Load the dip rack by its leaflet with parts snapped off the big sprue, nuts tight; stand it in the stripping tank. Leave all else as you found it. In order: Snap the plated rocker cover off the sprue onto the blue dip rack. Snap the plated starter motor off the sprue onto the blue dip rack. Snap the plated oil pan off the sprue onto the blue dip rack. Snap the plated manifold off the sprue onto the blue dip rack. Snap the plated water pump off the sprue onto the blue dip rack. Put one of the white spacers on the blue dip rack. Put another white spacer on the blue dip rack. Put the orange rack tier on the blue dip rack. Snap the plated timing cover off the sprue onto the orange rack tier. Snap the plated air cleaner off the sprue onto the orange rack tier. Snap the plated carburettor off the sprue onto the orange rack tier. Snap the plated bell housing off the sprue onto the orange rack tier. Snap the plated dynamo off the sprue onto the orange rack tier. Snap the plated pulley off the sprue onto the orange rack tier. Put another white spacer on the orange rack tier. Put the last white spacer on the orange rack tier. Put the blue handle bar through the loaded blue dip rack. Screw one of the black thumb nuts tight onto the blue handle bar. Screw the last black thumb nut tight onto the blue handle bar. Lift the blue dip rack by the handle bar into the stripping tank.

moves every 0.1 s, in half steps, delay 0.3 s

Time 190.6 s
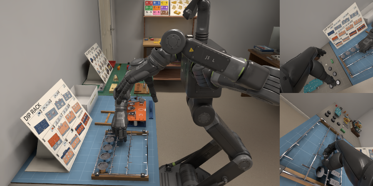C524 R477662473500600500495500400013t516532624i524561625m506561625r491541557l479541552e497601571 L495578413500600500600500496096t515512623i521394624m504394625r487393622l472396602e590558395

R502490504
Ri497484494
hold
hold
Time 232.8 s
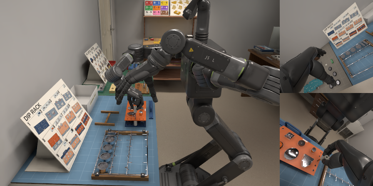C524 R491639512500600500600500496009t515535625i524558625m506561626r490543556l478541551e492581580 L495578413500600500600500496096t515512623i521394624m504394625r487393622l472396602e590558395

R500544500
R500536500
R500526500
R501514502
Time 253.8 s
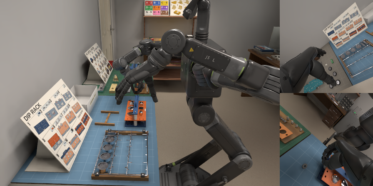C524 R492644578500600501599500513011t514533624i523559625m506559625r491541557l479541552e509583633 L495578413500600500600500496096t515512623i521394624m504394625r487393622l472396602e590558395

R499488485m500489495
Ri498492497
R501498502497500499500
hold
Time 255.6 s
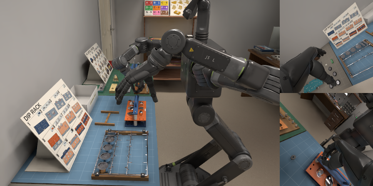C524 R493638566500600500597500522011t514533625i524559625m507559626r490543556l478542551e502578624 L495578413500600500600500496096t515512623i521394624m504394625r487393622l472396602e590558395

R500512500
R498510501
R499510503
hold
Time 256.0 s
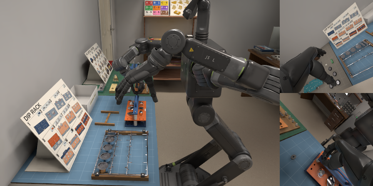C524 R493641566501600500597499522011t514533625i524559625m507559626r490543556l478542551e502580623 L495578413500600500600500496096t515512623i521394624m504394625r487393622l472396602e590558395

Rt503518494m499488494
hold
hold
Rt501506498i500497499m499498499r500500501l500500501
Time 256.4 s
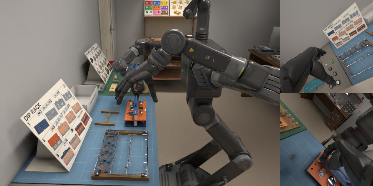C524 R493643566500600500597500522011t514533625i524559625m507559626r490543556l478542551e502581623 L495578413500600500600500496096t515512623i521394624m504394625r487393622l472396602e590558395

Rt500497500i502503500m498503500r500499502
Rt499496500i503503500m498504500l500499502
Rt498497500i504502500m500504500r500499502l501499502
Rt495498500i504498500m503504500r500500502l501499502
Rt494500500i504496500m505503500r500500502
Rt495502500i503495500m505501500l500500501
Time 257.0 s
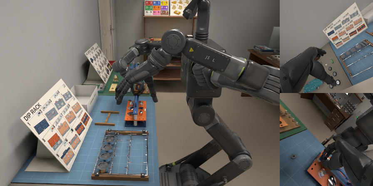C524 R493643566500600500597500522016t514531625i526561625m505562626r490542557l478541552e502581623 L495578413500600500600500496096t515512623i521394624m504394625r487393622l472396602e590558395

Rt498505500i500496500m503498500r500500501l500500501
Rt502510499i496494499m501494499r500500501
Rt505513498i494494498m499492498
Rt507510498i495496499m498492498r500500501l500500501
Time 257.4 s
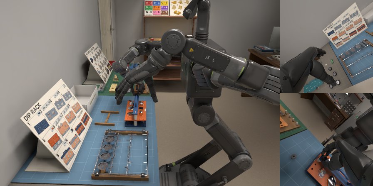C524 R493643566500600500598500522017t508530625i531558625m510566626r490542560l479541554e502581623 L495578413500600500600500496096t515512623i521394624m504394625r487393622l472396602e590558395

hold
Rt507510498i497497499m498493498
Rt507510497i496497498m497493498
Rt507511497i496497498m497492498
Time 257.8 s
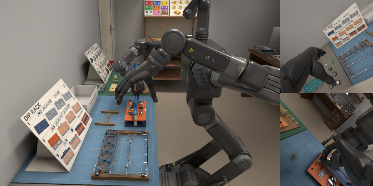C524 R493643566500600500597500522010t509534625i527555625m511562625r490542561l478540555e502581623 L495578413500600500600500496096t515512623i521394624m504394625r487393622l472396602e590558395

Rt507511497i495497498m496492498r500500501
Rt506512497i495496498m497492498
Rt506512497i495496498m497492498
Rm498492498
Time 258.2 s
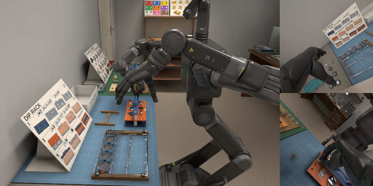C524 R493643566500600500597500522012t513533625i525559626m509560626r490542561l478540555e502581623 L495578413500600500600500496096t515512623i521394624m504394625r487393622l472396602e590558395

Rt503501500i498500500m498498500
Rt502498500i500503500m496501500
Rt502496499i501504499m496502500
Rt499497499i504502499m498504500
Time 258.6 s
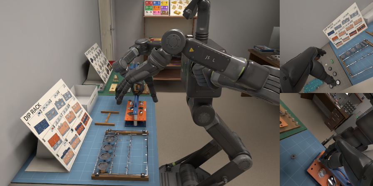C524 R493643566500600500597500522011t519533625i520561626m504556626r490542562l478540555e502581623 L495578413500600500600500496096t515512623i521394624m504394625r487393622l472396602e590558395

Rt494497500i507499500m503506500
Rt489499500i509494500m508507500
Rt488501500i508492500m510506500
Rt492504499i504493499m507502499
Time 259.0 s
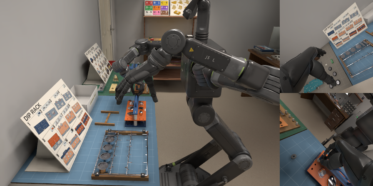C524 R493643566500600500597500522016t521530625i521565625m500558626r490542562l478540555e502581623 L495578413500600500600500496096t515512623i521394624m504394625r487393622l472396602e590558395

Rt498508499i499494499m504497499
Rt503512499i495493499m500493499
Rt505512498i494494499m499492499
Rt507509498i496497499m498492498
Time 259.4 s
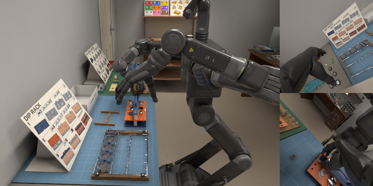C524 R493643566500600500598500522016t509530625i531558625m510565626r490542562l478540555e502581623 L495578413500600500600500496096t515512623i521394624m504394625r487393622l472396602e590558395

hold
Rt507509498i497497499m497493498
Rt507510498i496498499m496492498
Rt508511497i495498498m496492498
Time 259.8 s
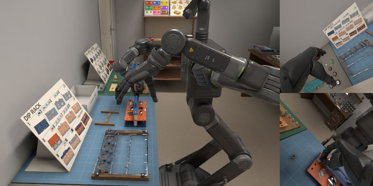C524 R493643566500600500597500522009t509534625i527555625m511562626r490542562l478540555e502581623 L495578413500600500600500496096t515512623i521394624m504394625r487393622l472396602e590558395

Ri495497498m496492498
Rt507512497i495497498m497491498
Rt505512496
Ri497495498
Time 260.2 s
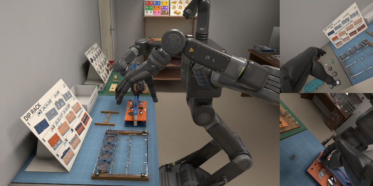C524 R493643566500600500597500522011t513533625i524558626m508560626r490542562l478540555e502581623 L495578413500600500600500496096t515512623i521394624m504394625r487393622l472396602e590558395

Rt503499499i500502499m497499499
R499500503t503497500i501504500m495501500
Rt501497500i502504500m496503500
Rt496497500i505501500m501505500
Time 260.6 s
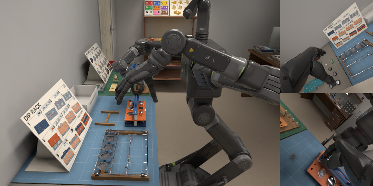C524 R493643566500600500597500522011t519533625i519561626m504557626r490542562l478540555e502581623 L495578413500600500600500496096t515512623i521394624m504394625r487393622l472396602e590558395

Rt490498500i508496500m506507500
Rt487500500i509492500m510507500
Rt490502500i506492500m508504500
Rt497506499i501493499m505499499
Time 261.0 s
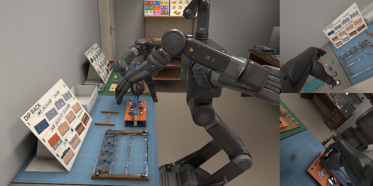C524 R493643566500600500598500522017t520530625i522565625m500559626r490542562l478540555e502581623 L495578413500600500600500496096t515512623i521394624m504394625r487393622l472396602e590558395

Rt502511499i496493499m501494499
Rt505513497i494493498m500492498
Rt506510498i496496499m499492498
Rt507509498i497497499
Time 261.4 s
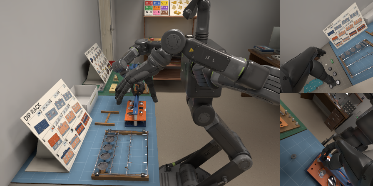C524 R493643566500600500598500522014t508531625i530556625m510565626r490542562l478540555e502581623 L495578413500600500600500496096t515512623i521394624m504394625r487393622l472396602e590558395

Ri497497499m498493498
Rt507509497i496498498m497492498
Rt508510497i495498498m496492498
Ri495498498m495491498
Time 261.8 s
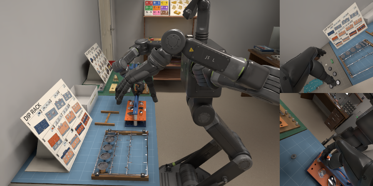C524 R493643566500600500597500522009t510534625i527555625m511562626r490542562l478540555e502581623 L495578413500600500600500496096t515512623i521394624m504394625r487393622l472396602e590558395

Rt507511497i495497498m496491498
Rt506512497i496496498m497491498
Ri497495498
Rt503501500i498501500m498498500
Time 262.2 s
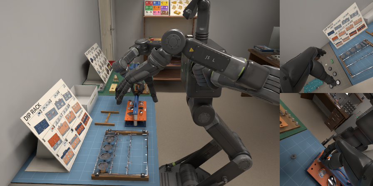C524 R493643566500600500597500522012t514533625i523559625m507560626r490542562l478540555e502581623 L495578413500600500600500496096t515512623i521394624m504394625r487393622l472396602e590558395

Rt503498500i500504500m496500500
Rt502497499m496501499
Rt499497499i504502499m499504499
Rt493497500i508498500m504507500
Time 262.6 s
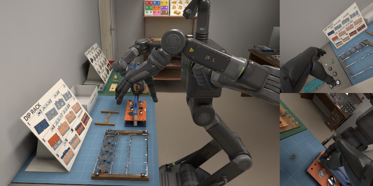C524 R493643566500600500597500522012t519533625i519562626m504557626r490542562l478540555e502581623 L495578413500600500600500496096t515512623i521394624m504394625r487393622l472396602e590558395

Rt488499500i510494500m509508500
Rt488501500i508492500m509506500
Rt493505499i503493499m507501499
Rt500509499i497493499m503495499
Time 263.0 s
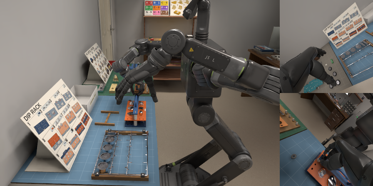C524 R493643566500600500598500522018t519529625i523564625m502560625r490542562l478540555e502581623 L495578413500600500600500496096t515512623i521394624m504394625r487393622l472396602e590558395

Rt504513498i494493499m500492499
Rt507510499m498491499
Ri497497499
Rt507509498i497497499
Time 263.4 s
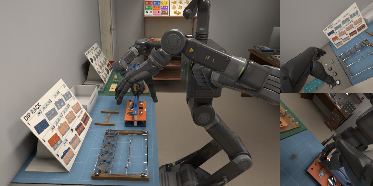C524 R493643566500600500598500522014t508531624i531557625m511565625r490542562l478540555e502581623 L495578413500600500600500496096t515512623i521394624m504394625r487393622l472396602e590558395

Ri496498498m497493497
Rt507510497i496498498m497492497
Rt508511497i495498498m496491498
Ri495497498m496491498
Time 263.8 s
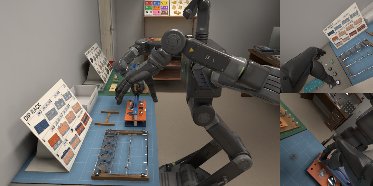C524 R493643566500600500597500522010t510534625i527555626m511562626r490542562l478540555e502581623 L495578413500600500600500496096t515512623i521394624m504394625r487393622l472396602e590558395

Rt507512497m496490498
Ri496495498
Rt503502499i498500499m498497499
Rt503499499i500503499m497500499
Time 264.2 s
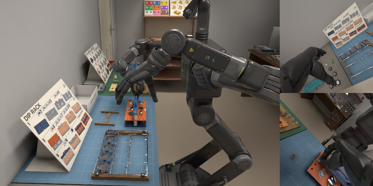C524 R493643566500600500597500522012t515533625i522560626m507560626r490542562l478540555e502581623 L495578413500600500600500496096t515512623i521394624m504394625r487393622l472396602e590558395

Rt502497500i502504500m496501500
Rt500497500i503502500m498503500
Rt495497500i506499500m502505500
Rt489499500i509495500m507507500
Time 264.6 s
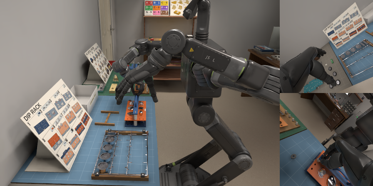C524 R493643566500600500597500522012t520532625i519562625m503557626r490542562l478540555e502581623 L495578413500600500600500496096t515512623i521394624m504394625r487393622l472396602e590558395

Rt487501500i509492500m510507500
Rt491503500i505493500m508503500
Rt498507499i499493499m504498499
Rt503511498i495493499m501493499
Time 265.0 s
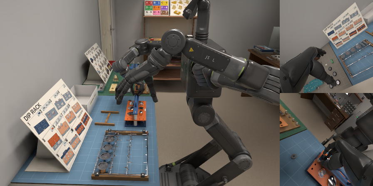C524 R493643566500600500598500522019t516529625i526563625m503562626r490542562l478540555e502581623 L495578413500600500600500496096t515512623i521394624m504394625r487393622l472396602e590558395

Rt505513497i494493498m499492498
Rt506510498i496496499m498492498
Rt507510498i497497499m498492498
Ri497497499m497492498
